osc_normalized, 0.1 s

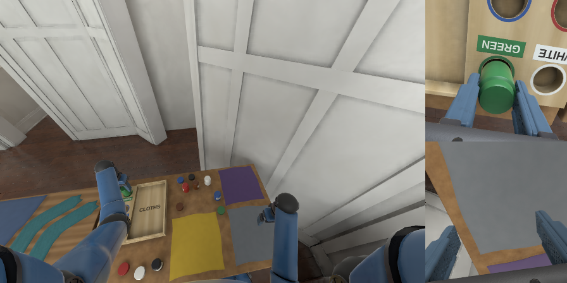R 335 -287 114, 0 0 -100, 0 100 0, 94. L 546 503 80, 0 -1 -100, -13 99 -1, 41. Base. Camera 132 -3 875, 71 -3 -71, -4 -100 0

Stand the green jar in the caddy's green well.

[0.000, 0.000, 0.000, 0.000, 0.000, 0.000, -1.00, 0.002, 0.002, -0.012, 0.000, 0.000, 0.000, 0.25, 0.000, 0.000, 0.000]
